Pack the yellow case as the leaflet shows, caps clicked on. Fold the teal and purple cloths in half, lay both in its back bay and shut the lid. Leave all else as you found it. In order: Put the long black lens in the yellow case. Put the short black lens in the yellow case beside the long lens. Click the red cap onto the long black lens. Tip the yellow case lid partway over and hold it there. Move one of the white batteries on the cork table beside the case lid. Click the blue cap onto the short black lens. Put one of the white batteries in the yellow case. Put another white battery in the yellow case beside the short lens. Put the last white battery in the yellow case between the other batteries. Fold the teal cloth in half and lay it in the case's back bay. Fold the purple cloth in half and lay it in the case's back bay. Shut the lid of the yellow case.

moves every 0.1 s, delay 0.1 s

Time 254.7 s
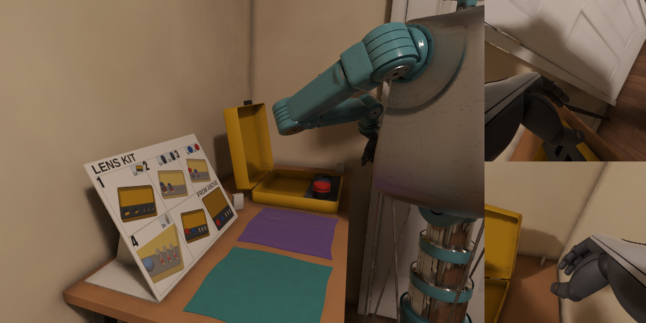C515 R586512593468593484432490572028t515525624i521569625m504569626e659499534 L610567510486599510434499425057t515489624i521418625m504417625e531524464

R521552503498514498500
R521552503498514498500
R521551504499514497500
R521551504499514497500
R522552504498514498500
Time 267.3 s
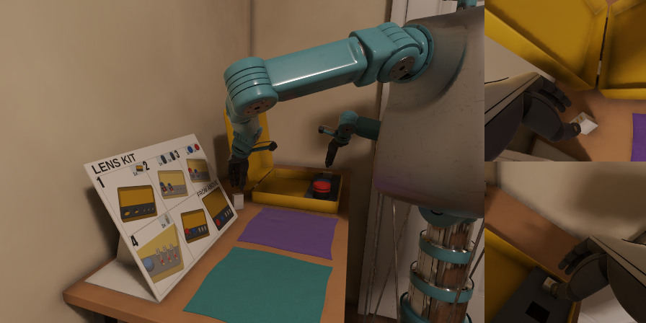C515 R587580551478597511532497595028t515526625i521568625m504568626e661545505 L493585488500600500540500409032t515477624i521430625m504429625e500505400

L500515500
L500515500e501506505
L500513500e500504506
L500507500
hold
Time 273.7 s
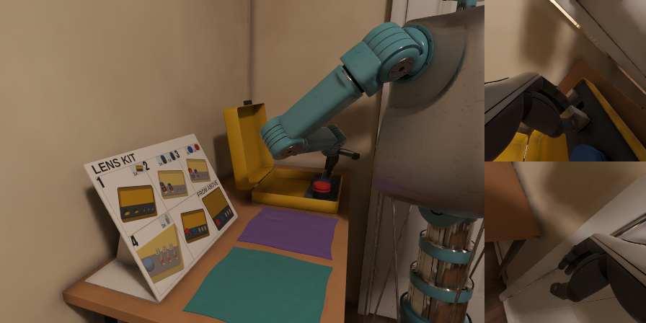C515 R666564564500600500478500598028t515526625i521568625m504568626e737515506 L581583526495595530467527410013t515468624i521440625m504440626e522535440

L499501505493500499500
L499501504492500498500t499487496
L499501504492500498500
L499501504493500499500
L499501505493500499500e500490513
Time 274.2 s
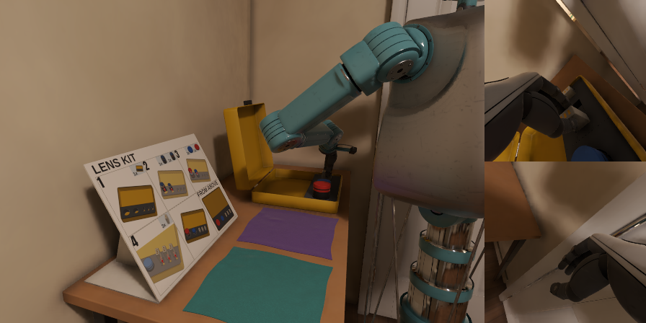C515 R666564564500600500478500598028t515526625i521568625m504568626e737515506 L581584528498598517467516407013t514468624i521440625m504440626e522532445

L499501504493500498500e500489513
L499501504493500498500
L499502504494500499500
L499507503496500500500
L499512502
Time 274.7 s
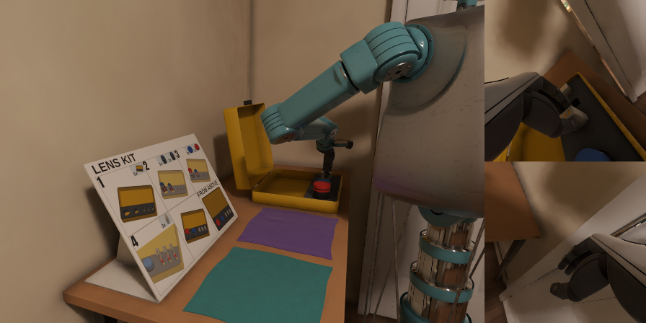C515 R666565564500600500478500598028t515526625i521568625m504568626e737515506 L580586530500600505468505405013t514468624i521440625m504440626e523528452

L500515501
L500514500
L500509500t501487496i500508498m500507497
hold
hold
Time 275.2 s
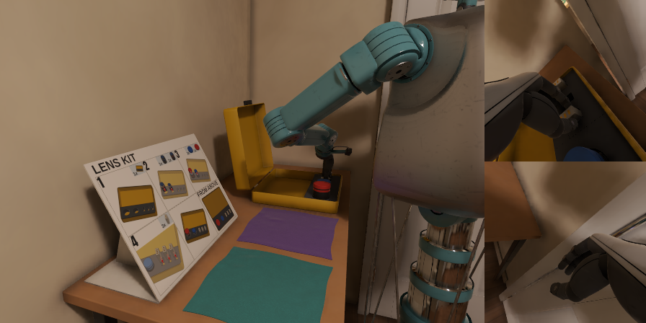C515 R666564564500600500478500598028t515526625i521568625m504568626e737515506 L580591530500600505468505406013t514468624i521440625m504440626e524530451

hold
Lt501493498i500504498m501504498
Lt500499500i499500500m501500500
Lt500501500i500499500m500499500
Lt500501500i500498500m499498500
Lt500502500i500498500m499498500
Lt500502500i500497500m500497500
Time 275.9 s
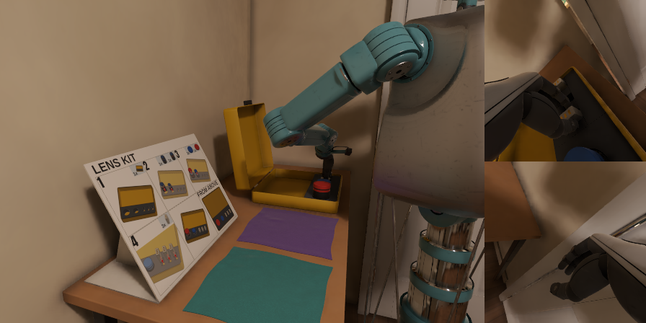C515 R666564564500600500478500598028t515526625i521568625m504568626e737515506 L580591530500600505468505405017t514470624i521438625m504438626e524530451

Lt500505500i500495500m500494500
Lt501503500
Lm500497499
hold
R495498498500499500500t500495500i500505500m501505500 L500495500m501500500
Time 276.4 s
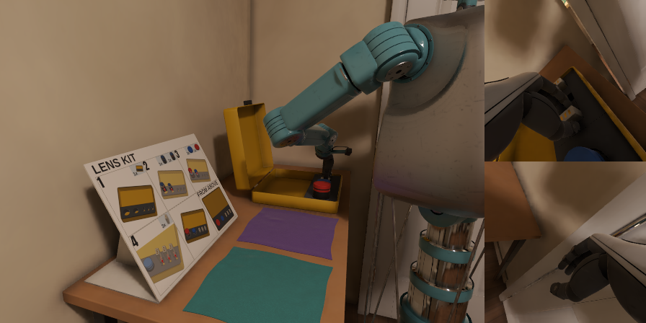C515 R666564564500600500478500598028t515526625i521568625m504568626e737515506 L580591530500600505468505405027t515474624i521433625m503432625e524530451

R485494494500497500500t500489500i500511500m501510500 L500487500
R472489489500495500500i500511500m500510500 L500477500
R461484485500493500500 L500469500
R455481482500491500500i500502500 L500462500
R453481481500490500500 L500457500
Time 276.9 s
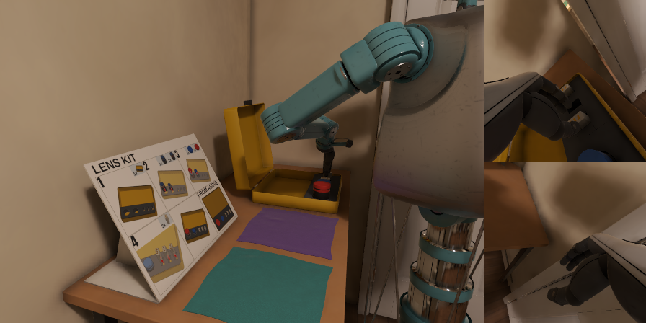C515 R652559559500600500470500595049t515515625i521579625m504579626e727522512 L580580530500600505468505405027t515474624i521433625m504432626e521525453

R453481481500490499500 L500455500e490478508
R453480481500491500500 L500456500e491477508
R452480481500491500500 L500463500
R453481481500491500500 L500472500
R453481482499490500500e454500517 L500483500
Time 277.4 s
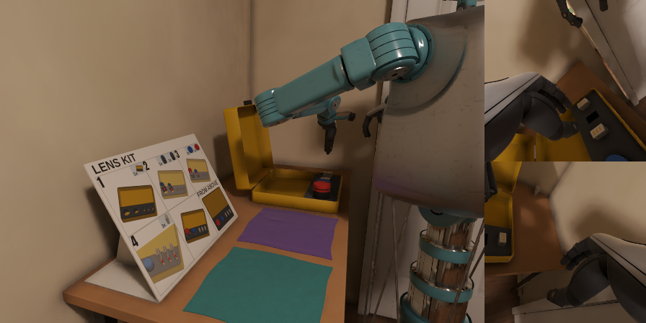C515 R629549550500600500455500589050t515515625i521579626m504579626e708528520 L580560530500600505468505405027t515474624i521433625m504432626e518516456

R454481482499490500500e454496515
R459483484500492500500 L500499501
R469487487500494501500
R481492492500496501500
R492497497
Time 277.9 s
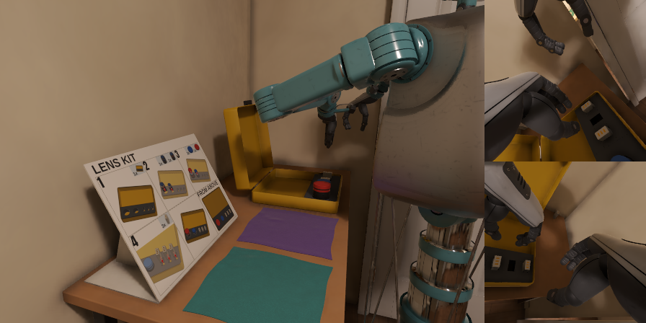C515 R607540541500600500441500581050t515515625i521579626m504579626e686527527 L580555530500600505468505405027t515474624i521433625m504432626e517514457

hold
hold
hold
B500500504
B500498511
B501497519
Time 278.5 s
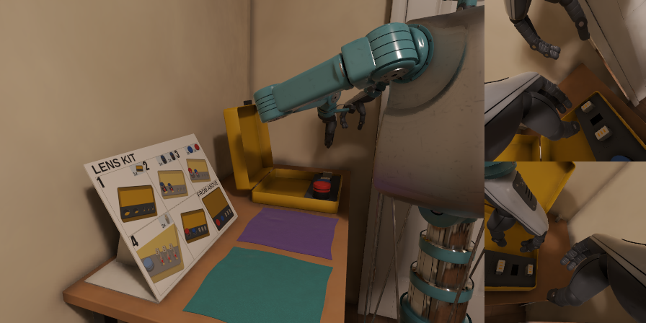C515 R604540540500600500440500580050t515515625i521579626m504579626e683527527 L580555530500600505468505405027t515474624i521433625m504432626e517514456

B501495527
L500500500 B501494534
B501493541
B501492547
B502490553
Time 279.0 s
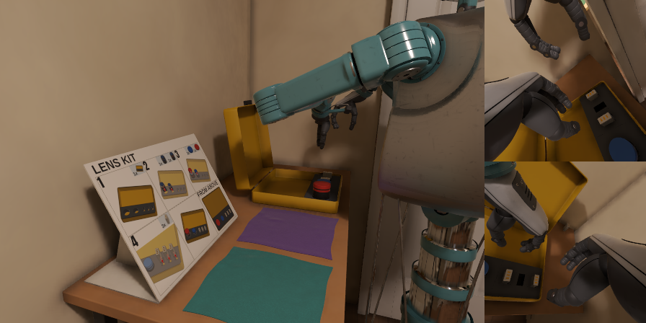C515 R592540537500600500430500571050t515515625i521579626m504579626e670527536 L569555524499600505481505402027t515474624i521433625m504432626e517514440

B502489559
B502489564
B502488568
B503488572
B503487576
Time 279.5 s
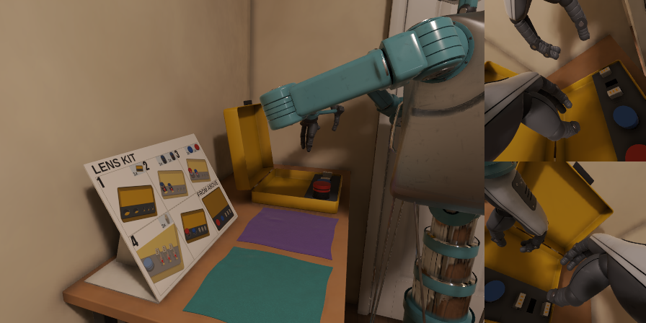C515 R574540529500600500416500554050t515515625i521579626m504579626e652527545 L554555511498600505503505400027t515474624i521433625m504432626e521514421

B503486578
B503486579
B503486580
B502486581
B502486580
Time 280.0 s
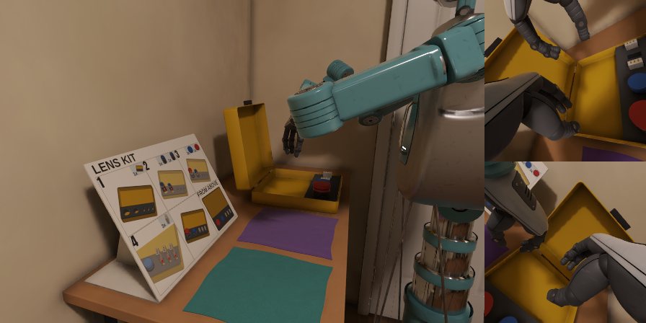C515 R551540512500600500404500527050t515515625i521579626m504579626e621527550 L538555489497600504533505406027t515474624i521433625m504432626e533514392

B503486578
B503487577
B503487574
B503488570
B502489566
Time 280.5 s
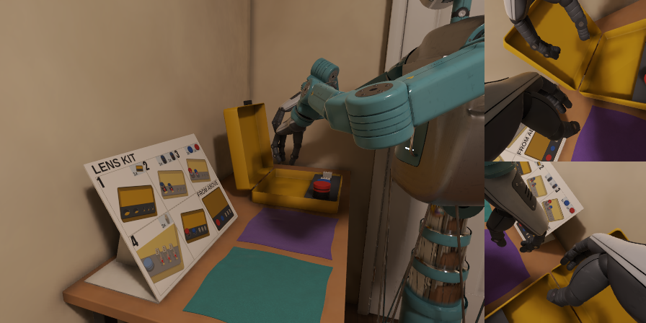C515 R535540489500600500400500496050t515515625i521579626m504579626e590527546 L529555463496600503560505420027t515474624i521433625m504432626e554514369

B502489562
B502490556
B501491550
B501492544
B501493537
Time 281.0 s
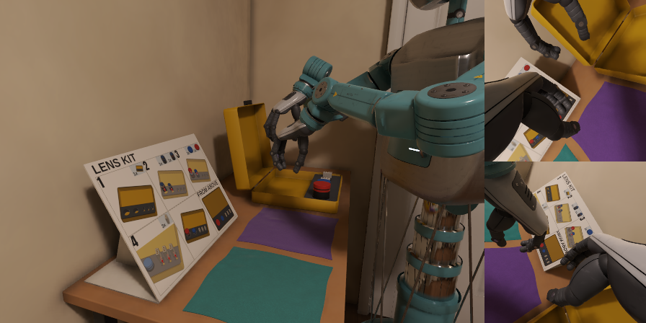C515 R528540468500600500404500473050t515515625i521579626m504579626e568527537 L528555442495600502576505436027t515474624i521433625m504432626e574514356

B501495530
B501496523
B501497515
B500499507
hold
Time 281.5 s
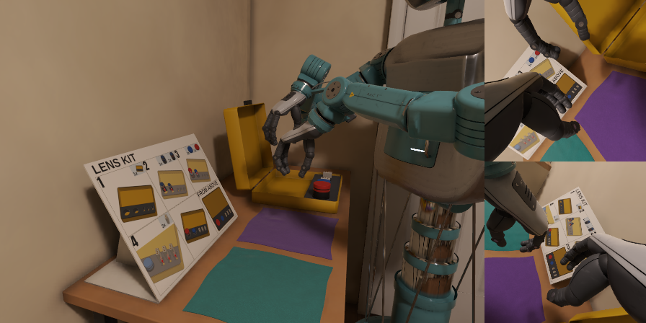C515 R526540458500600500407500463050t515515625i521579626m504579626e559527531 L529555432495600502583505444027t515474624i521433625m504432626e584514352

hold
hold
hold
R500501500 L500501500
R500506500e502512496 L500506500e502517503
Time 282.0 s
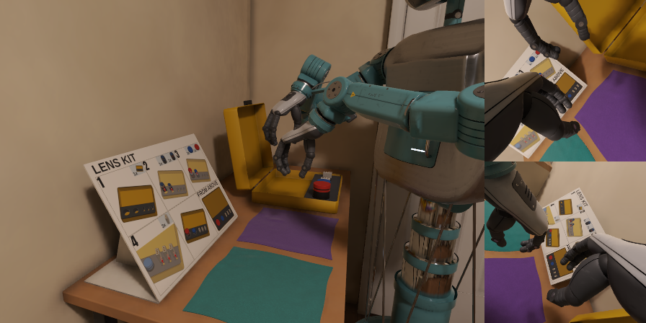C515 R526540458500600500407500463050t515515625i521579626m504579626e559527531 L529555432495600501583505445027t515474624i521433625m504432626e584514352

R500515500e503526492 L500515500e504536506
R499523499e503535490 L500524500e504545507
R499526500e503536491 L499526500e504545507
R500525500e503535491 L500525500500500500500e504543507
R501520500e502532490 L500520500e502539507
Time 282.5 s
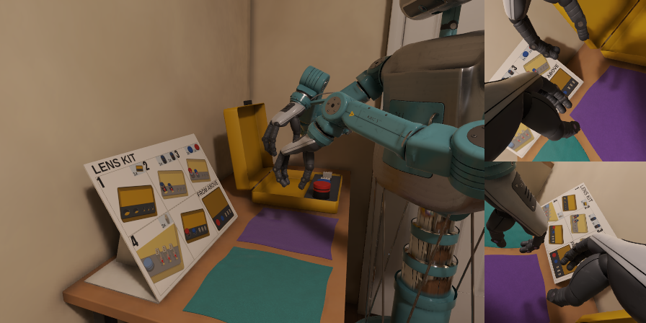C515 R526550458500600500407500463050t515515625i521579626m504579626e561544527 L529566432496600502583505445027t515474624i521433625m504432626e587536355

R500513500e499528488 L500513500e500534507
R500505500e500517490 Le501522506
hold
L501499500
R501501500
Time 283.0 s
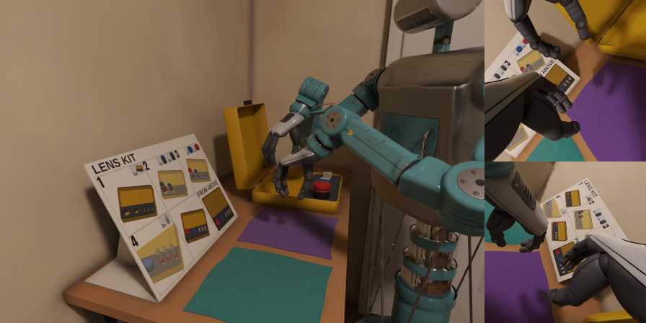C515 R526554458500600500407500463050t515515625i521579626m504579626e561551523 L529570432495600502583505445027t515474624i521433625m504432626e587546358

hold
R500501503
R503502512e501498516 L500500500
R505504524500501499500e503493533
R506507539500502498500e508489550
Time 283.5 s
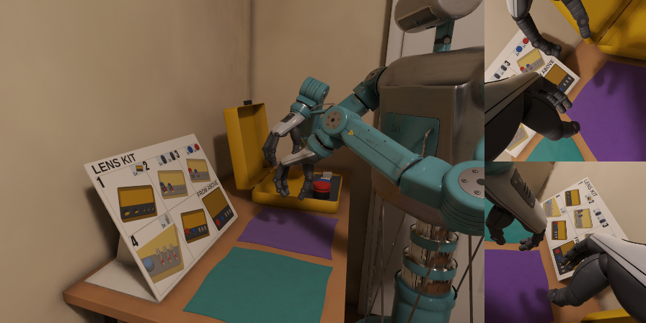C515 R527555460500600500407500463050t515515625i521579626m504579626e561551526 L530570431496600502583505445027t515474624i521433625m504432626e587546358

R508509549499502497500e518491557
R509509553499502497500e527494556
R509509553500502497500e534492553
R509509552500503497500e538487552
R509509553499503497500
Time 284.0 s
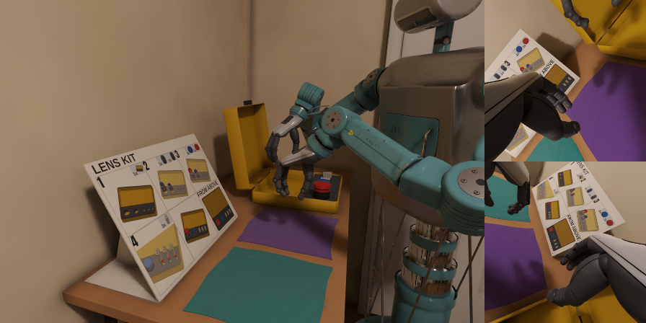C515 R531559485504600499406503466050t515515625i521579626m504579626e573547554 L529570432496600502583505445027t515474624i521433625m504432626e587546358

R508510553499502497500e547474549
R508509552500502498500e548471542
R508508549500502498500e547478531
R508508546500502498500e546493517
R508507548500503498500e547505506
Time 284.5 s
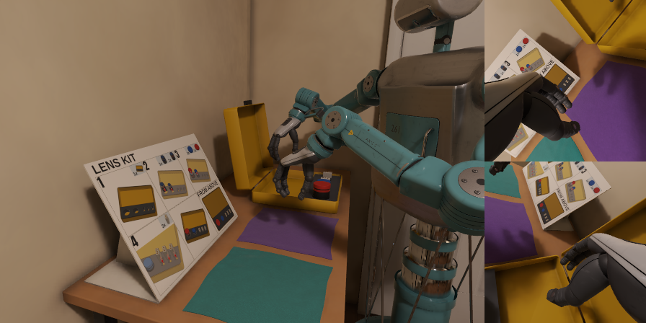C515 R536564513508600497405507470050t515515625i521579626m504579626e598534578 L530570432496600502583505445027t515474624i521433625m504432626e587546358

R509506552500504498500e547511500
R510503555500506500500
R510500555500508501500
R511496555500511502500
R511492554500512503500
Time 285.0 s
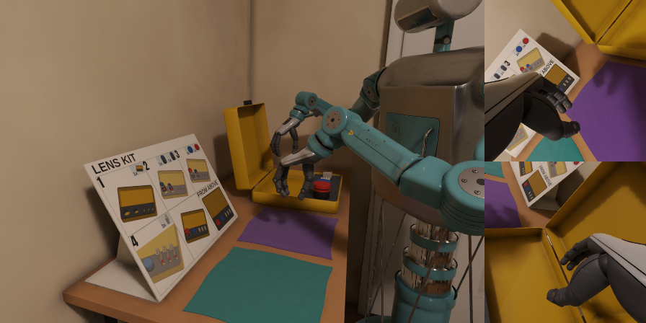C515 R541566540509599494403507478050t515515625i521579626m504579626e622540577 L530570432496600502583505445027t515474624i521433625m504432626e587546358

R511488552500514504500
R511485551499516506500
R508485549499517507500
R505487546499517507500
R498492544499518507500
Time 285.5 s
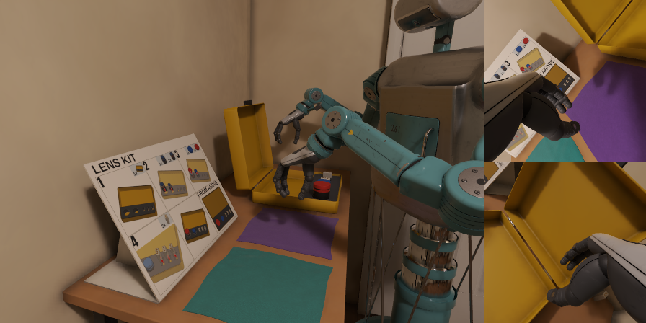C515 R546558570495600491400496507050t515515625i521579626m504579626e636546570 L530570432495600502583505445027t515474624i521433625m504432626e587545358

R492497543499518507500
R484504540498517507500
R477511537498517508500
R470518534498516508500
R465523531498516507500
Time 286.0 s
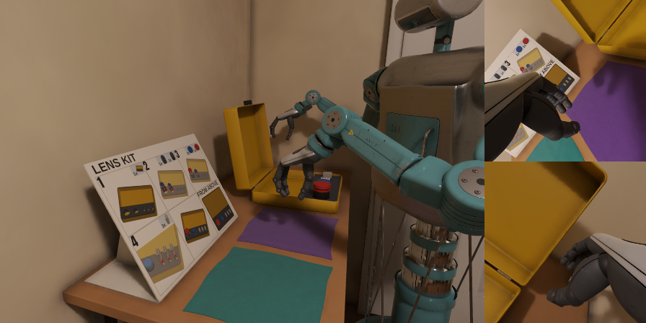C515 R540559590481598491408485536050t515515625i521579626m504579626e633548568 L530570432495600501583505445027t515474624i521433625m504432626e587545358

R462525529498515507500
R462526528498513506500
R465526531498509505500
R468526535498506504500
R472525539498501502500
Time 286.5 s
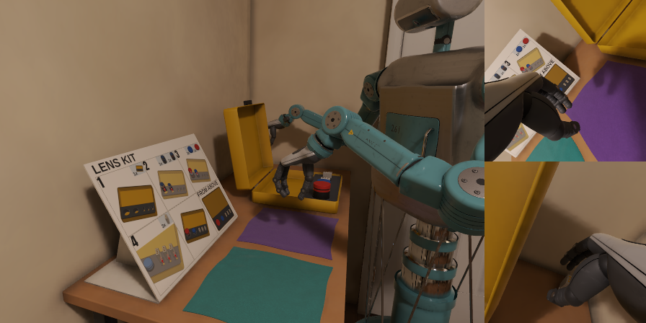C515 R519573609468594493422478558050t515515625i521579626m504579626e615551569 L530570432495600501583505445027t515474624i521433625m504432626e587545358

R476523541499497501500
R483518537499495500500
R490512529500495499500
R496506517500496499500
R499502507
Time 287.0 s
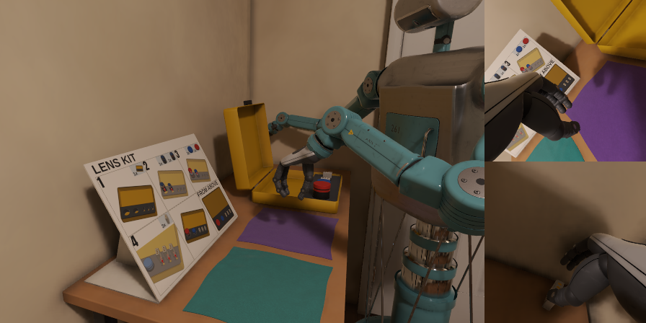C515 R510583627468594488419480554050t515515625i521579626m504579626e599541574 L529570432495600501583505445027t515474624i521433625m504432626e587546358

hold
hold
hold
hold
R501506499
R501513499501500501500
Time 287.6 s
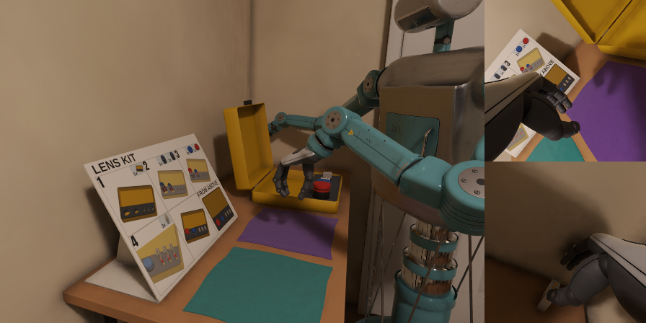C515 R510583628469594488418480554050t515515625i521579626m504579626e598541574 L530570432496600501583505445027t515474624i521433625m504432626e587546358

R501517499
R501516499
R500514500
R500513500
R500508500
